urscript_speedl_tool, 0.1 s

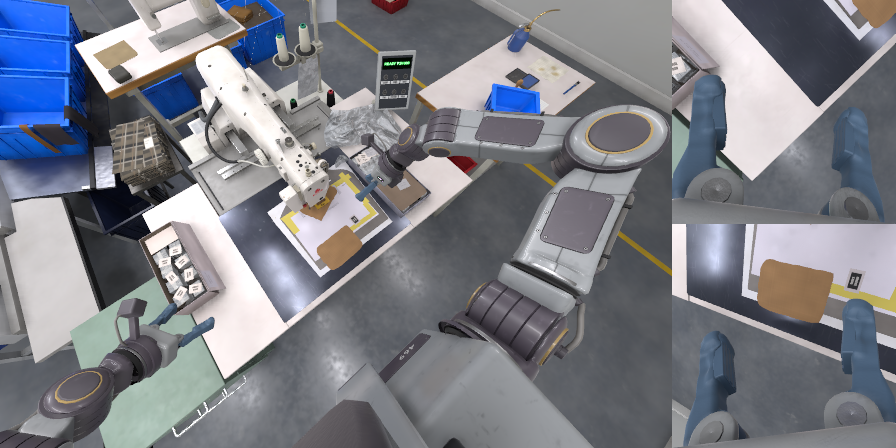R 82 537 318, -50 86 -10, 39 32 86, 72. L -298 494 -12, 16 82 55, 95 2 -30, 72. Base. Camera 1646, 0 93 36, 100 0 0

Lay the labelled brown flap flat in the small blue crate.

speedl(in_tool([0.000, -0.007, 0.072, -0.23, 0.23, 0.01]), a=5) # right
rq_move(0) # right
speedl(in_tool([0.000, 0.000, 0.000, 0.00, 0.00, 0.00]), a=5) # left
rq_move(0) # left
set_base([0.000, 0.000, 0.00])
